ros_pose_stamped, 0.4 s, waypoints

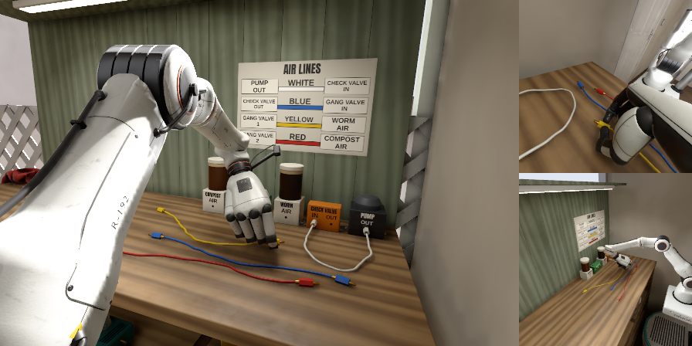R 613 -37 25, 14 -32 -94, -92 -39 -1, 0, tips 24 51 154, 27 79 157, 9 64 89, -15 61 80, -31 59 73. Base. Camera 1 -210 329, 93 32 -19, 34 -94 4
pose: {position: {x: 0.6133, y: -0.0374, z: 0.0251}, orientation: {x: 0.821, y: -0.543, z: 0.148, w: 0.094}}
gripper: {position: 0.0000}
thumb: {thumb_x: 0.0244, thumb_y: 0.0509, thumb_z: 0.1544}
index: {index_x: 0.0265, index_y: 0.0791, index_z: 0.1566}
middle: {middle_x: 0.0092, middle_y: 0.0637, middle_z: 0.0888}
ring: {ring_x: -0.0147, ring_y: 0.0614, ring_z: 0.0797}
little: {little_x: -0.0314, little_y: 0.0592, little_z: 0.0725}
base: {forward: 0.0000, left: 0.0000, turn_left: 0.000}

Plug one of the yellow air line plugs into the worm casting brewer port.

pose: {position: {x: 0.6270, y: -0.0342, z: 0.0429}, orientation: {x: 0.891, y: -0.422, z: 0.150, w: 0.072}}
gripper: {position: 0.0001}
thumb: {thumb_x: 0.0275, thumb_y: 0.0701, thumb_z: 0.1455}
index: {index_x: 0.0292, index_y: 0.0609, index_z: 0.1467}
middle: {middle_x: 0.0092, middle_y: 0.0637, middle_z: 0.0897}
ring: {ring_x: -0.0142, ring_y: 0.0612, ring_z: 0.0800}
little: {little_x: -0.0309, little_y: 0.0589, little_z: 0.0733}
